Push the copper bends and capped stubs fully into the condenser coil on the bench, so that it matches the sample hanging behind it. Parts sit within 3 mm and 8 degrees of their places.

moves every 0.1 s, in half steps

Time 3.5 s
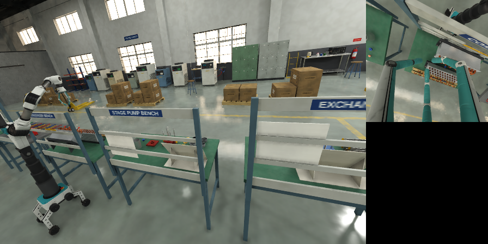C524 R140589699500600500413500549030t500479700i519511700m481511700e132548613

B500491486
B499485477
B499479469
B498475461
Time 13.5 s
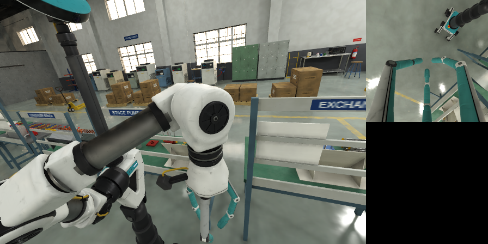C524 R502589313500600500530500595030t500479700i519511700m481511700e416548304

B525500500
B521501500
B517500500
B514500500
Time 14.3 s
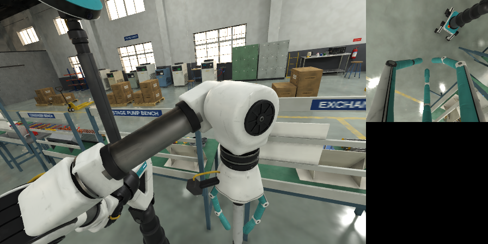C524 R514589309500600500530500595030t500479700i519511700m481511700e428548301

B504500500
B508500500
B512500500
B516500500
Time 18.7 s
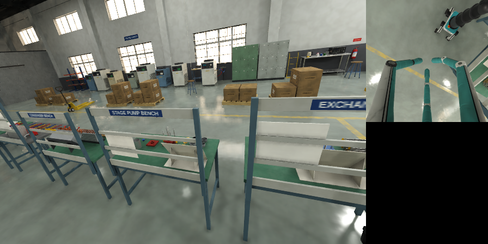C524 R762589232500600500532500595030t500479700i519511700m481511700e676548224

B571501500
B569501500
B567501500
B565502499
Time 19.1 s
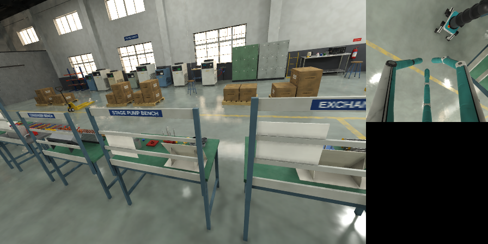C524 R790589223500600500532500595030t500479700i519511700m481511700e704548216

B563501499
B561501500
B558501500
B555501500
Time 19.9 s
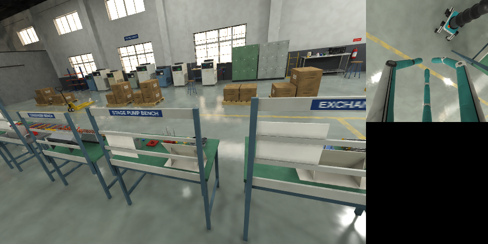C524 R833589210500600500532500595030t500479700i519511700m481511700e747548202

B540501500
B537500500
B533500500
B530500500
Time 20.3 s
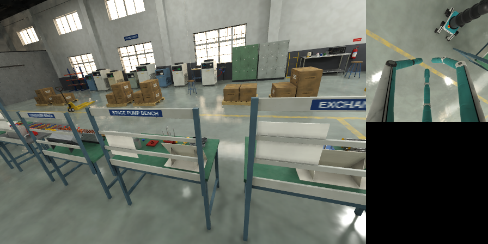C524 R848589205500600500532500595030t500479700i519511700m481511700e761548198

B526501499
B523501499
B519501500
B515500500
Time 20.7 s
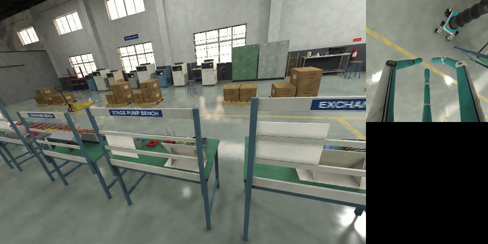C524 R857589202500600500532500595030t500479700i519511700m481511700e771548195

B511500500
B507500500
B504500500
hold
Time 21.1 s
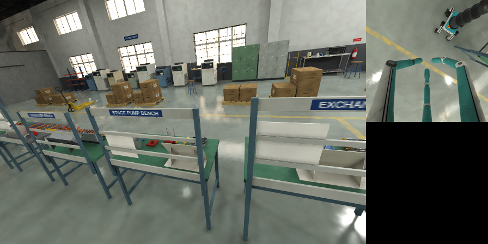C524 R860589201500600500532500595030t500479700i519511700m481511700e774548194

hold
hold
B501500501
B504499502
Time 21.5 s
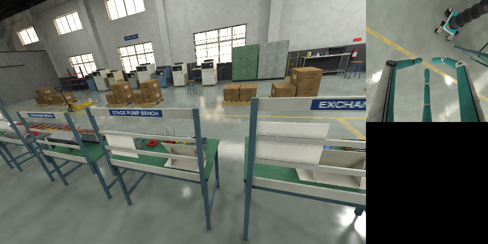C524 R860589201500600500532500595030t500479700i519511700m481511700e774548194

B508499505
B512499508
B516498511
B520497513
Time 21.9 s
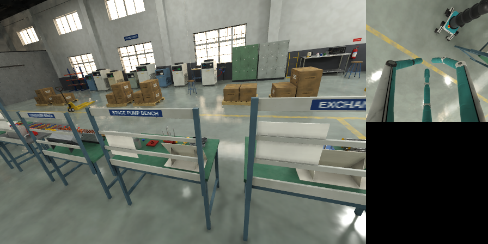C524 R866589201500600500530500595030t500479700i519511700m481511700e781548192

B524497516
B528497519
B532497522
B536496524
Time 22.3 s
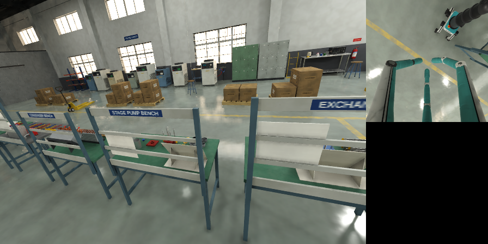C524 R881589202500600500525500597030t500479700i519511700m481511700e796548188

B539496526
B543495529
B546495531
B550495533
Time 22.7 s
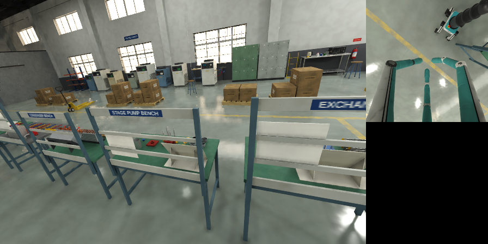C524 R905589205500600500517500599030t500479700i519511700m481511700e821548185

B553495536
B556495538
B559494540
B561494541
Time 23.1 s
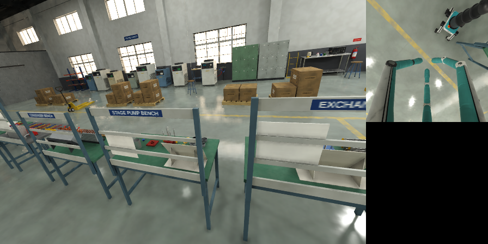C524 R935589212500600500507500600030t500479700i519511700m481511700e854548183

B564494543
B567494545
B569494546
B571494548
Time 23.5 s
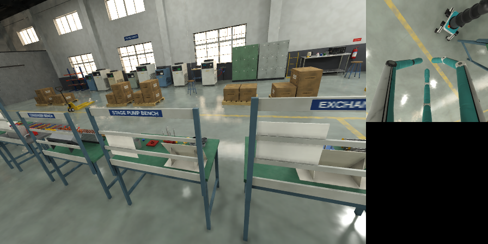C524 R971589224500600500494500600030t500479700i519511700m481511700e894548185

B573494549
B575494550
B576494551
B577493552
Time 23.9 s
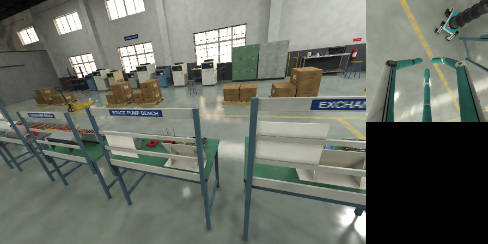C524 R999589243500600500480500598030t500479700i519511700m481511700e937547194

B578493553
B579493554
B580494554
B581494554
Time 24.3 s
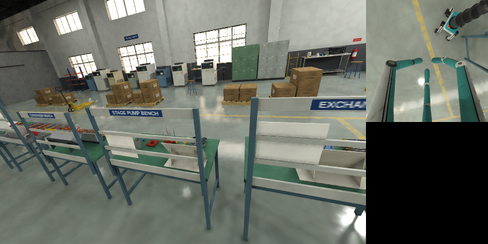C524 R999589268500600500465500594030t500479700i519511700m481511700e982547209

B581494554
B581493554
B581493554
B581493554
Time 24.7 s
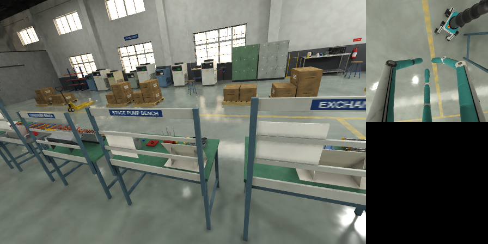C524 R999589301500600500451500587030t500479700i519511700m481511700e999547232

B580494554
B579494554
B578494553
B577493552
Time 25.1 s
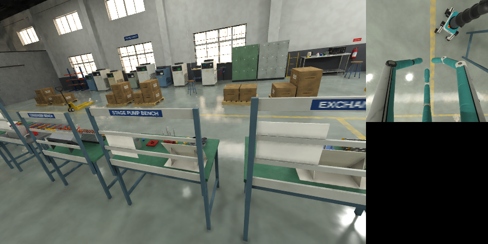C524 R999590337500600500438500579030t500479700i519511700m481511700e999547261

B575493551
B574494550
B572494548
B570494547
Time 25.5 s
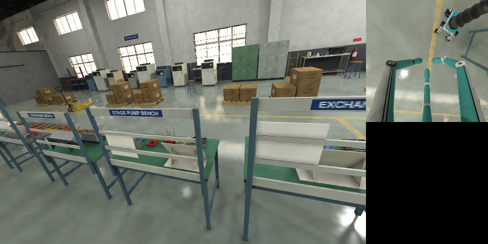C524 R999589373500600500428500569030t500479700i519511700m481511700e999547293

B568494546
B566494544
B563494542
B560494541
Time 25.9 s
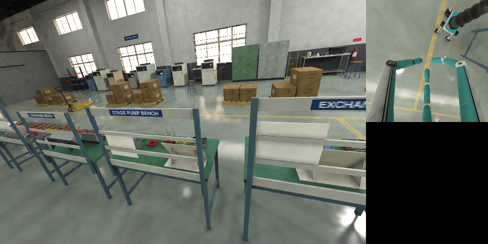C524 R999590409500600500420500559030t500479700i519511700m481511700e999547325

B558495539
B555495537
B552495535
B548495533
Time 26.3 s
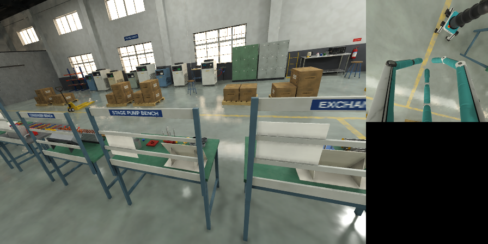C524 R999590439500600500414500550030t500479700i519511700m481511700e999548354

B545495530
B541495528
B538496526
B534497523
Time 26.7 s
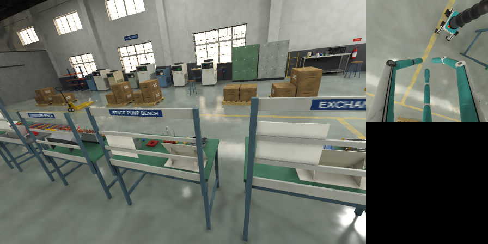C524 R999589463500600500410500543030t500479700i519511700m481511700e999548377

B531497520
B527497518
B523497516
B518498513
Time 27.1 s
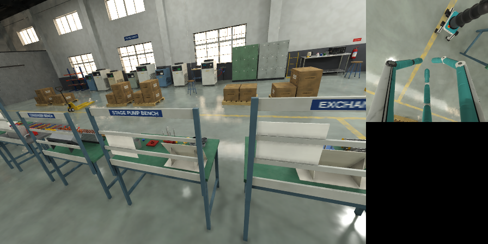C524 R999590479500600500408500538030t500479700i519511700m481511700e999548392

B514498510
B511499507
B507499504
hold
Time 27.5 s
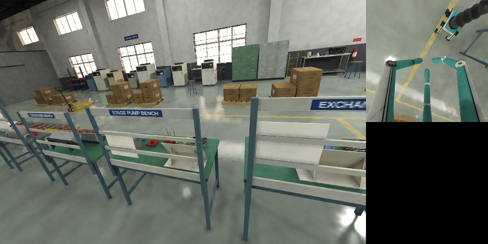C524 R999589485500600500407500536030t500479700i519511700m481511700e999548399

B502500502
B506500505
B511500508
B515500511
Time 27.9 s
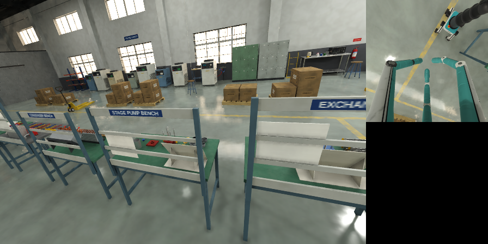C524 R999589488500600500406500535030t500479700i519511700m481511700e999548403

B519501514
B524501517
B528501520
B532501524
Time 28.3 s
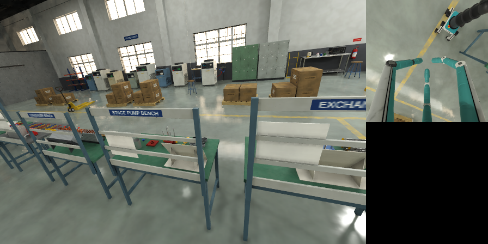C524 R999589502500600500405500531030t500479700i519511700m481511700e999548417

B536501527
B541501530
B544501532
B548502535
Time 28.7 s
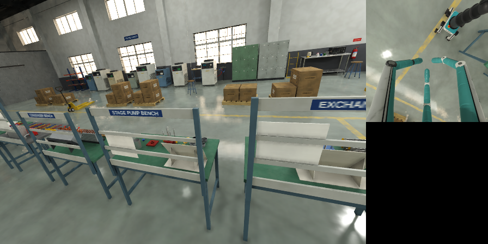C524 R999589526500600500403500523030t500479700i519511700m481511700e999548441

B551503538
B555503540
B558503542
B561503545
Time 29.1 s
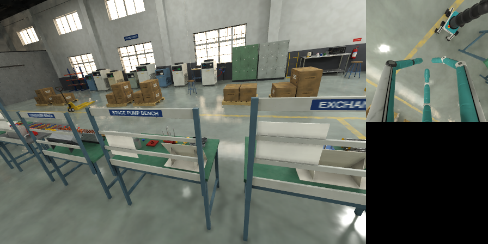C524 R999589557500600500401500512030t500479700i519511700m481511700e999548475

B564503547
B566503549
B569504550
B571505552
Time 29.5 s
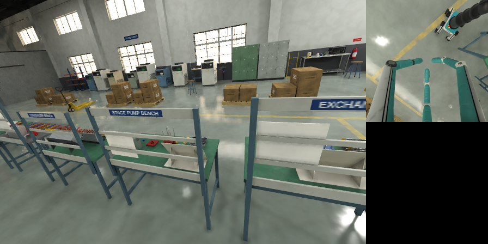C524 R999590594500600500400500498030t500479700i519511700m481511700e999548516

B573505554
B574505555
B576504556
B578505557
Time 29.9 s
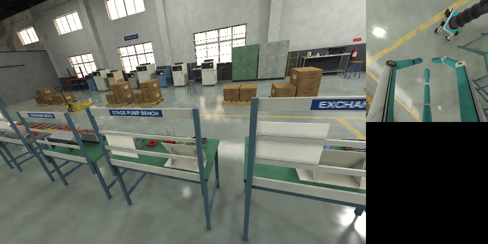C524 R999589627500600500401500484030t500479700i519511700m481511700e999547560

B579505558
B580505559
B580505559
B581505559
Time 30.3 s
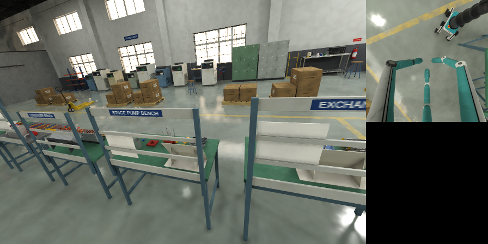C524 R999590669500600500406500466030t500479700i519511700m481511700e999547606

B581505559
B581505560
B580506559
B579506559
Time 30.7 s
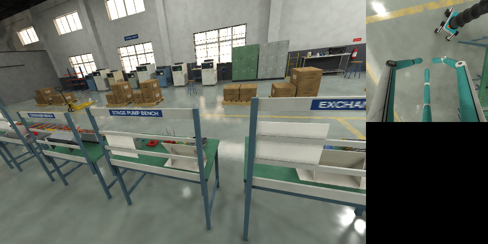C524 R999590700500600500413500451030t500479700i519511700m481511700e999547648

B579505558
B578505557
B577505556
B574505555
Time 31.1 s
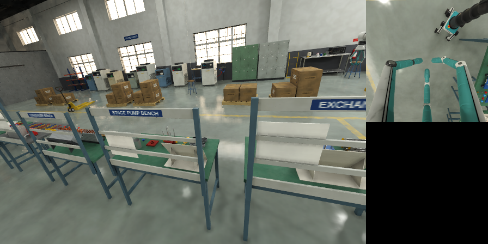C524 R984590724500600500422500437030t500479700i519511700m481511700e999547683

B573504554
B571504552
B569504551
B566504549
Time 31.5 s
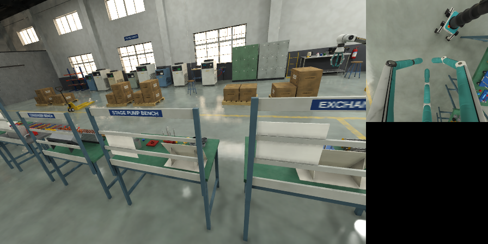C524 R943590739500600500433500426030t500479700i519511700m481511700e999547710

B564503547
B561503545
B558503543
B554503540
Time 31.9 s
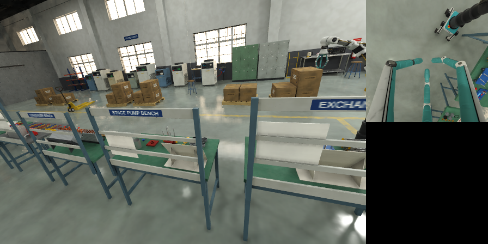C524 R906590747500600500443500418030t500479700i519511700m481511700e990547730

B551502537
B548502535
B545502533
B540502530
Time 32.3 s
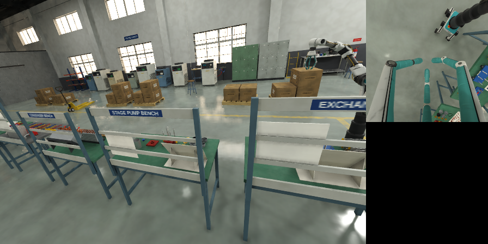C524 R876589750500600500451500413030t500479700i519511700m481511700e962548741

B536501527
B532501524
B529501521
B524501517
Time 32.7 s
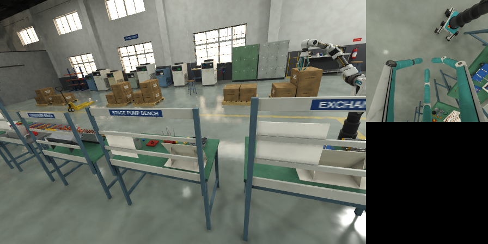C524 R856589750500600500458500409030t500479700i519511700m481511700e942548748

B520500514
B515500511
B511500508
B506500505
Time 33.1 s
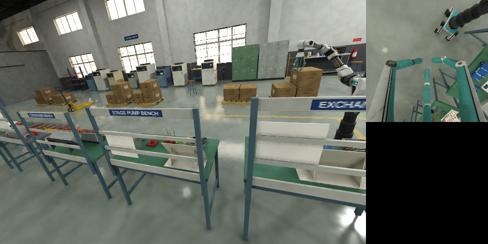C524 R846590750500600500461500408030t500479700i519511700m481511700e933548751

hold
hold
hold
hold
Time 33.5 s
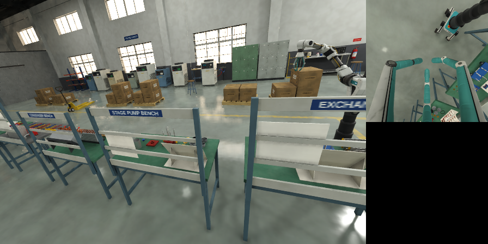C524 R845589750500600500461500408030t500479700i519511700m481511700e932548751

hold
hold
B503500500
B506500500
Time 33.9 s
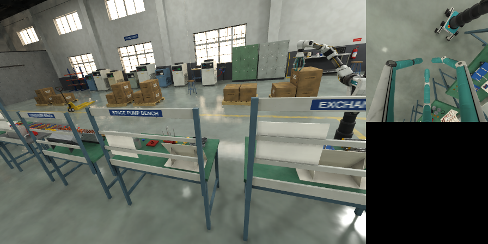C524 R845589750500600500461500408030t500479700i519511700m481511700e931548751

B510500500
B514499500
B519499500
B522499500
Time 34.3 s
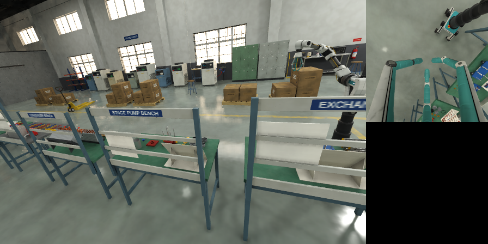C524 R840589752500600500461500408030t500479700i519511700m481511700e926548753

B526499500
B530499500
B534499500
B537499500
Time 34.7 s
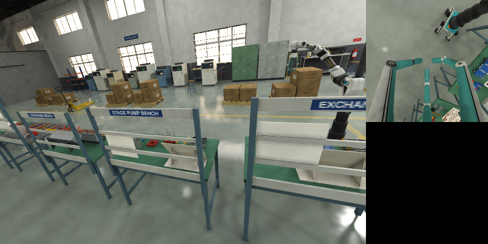C524 R830589757500600500461500408030t500479700i519511700m481511700e915548758

B540498500
B544498500
B547498500
B551498500
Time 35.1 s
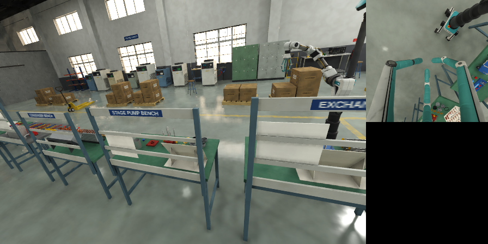C524 R814589765500600500461500408030t500479700i519511700m481511700e900548766

B554498500
B557498500
B559498500
B562498500
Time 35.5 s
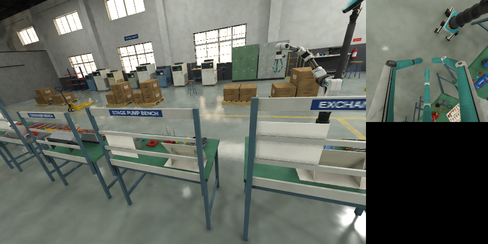C524 R793589775500600500461500408030t500479700i519511700m481511700e879548775

B565498500
B567498500
B569497500
B571497500
